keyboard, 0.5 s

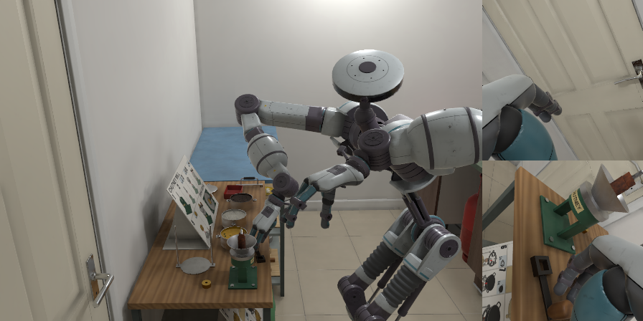R 39 846 1421, -27 94 21, -61 1 -80, 37, tips 21 29 153, 34 87 155, 9 87 154. L 150 491 924, -38 91 -14, 75 39 53, 119, tips 21 14 152, 30 -130 154, 6 -130 154. Base. Camera 1683, -1 33 94, 100 3 0

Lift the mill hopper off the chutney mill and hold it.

R> a1 r79 q6 L> a46 f32 w75 k5 e11 l7
